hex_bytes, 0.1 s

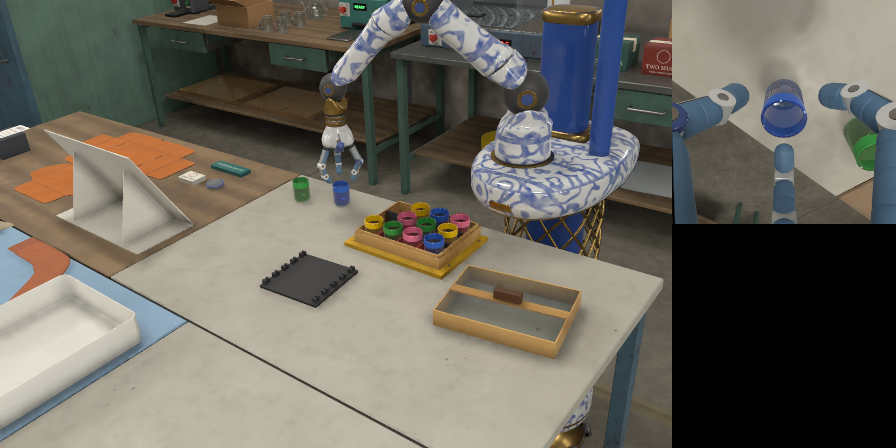R -50 785 1751, 0 100 -4, -91 2 42, 60, tips 0 -38 146, 33 19 146, -33 19 146. Base. Camera 887, -4 47 88, 100 8 0

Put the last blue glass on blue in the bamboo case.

79E8488197FC7D8872930800800800800800800800800800800800800
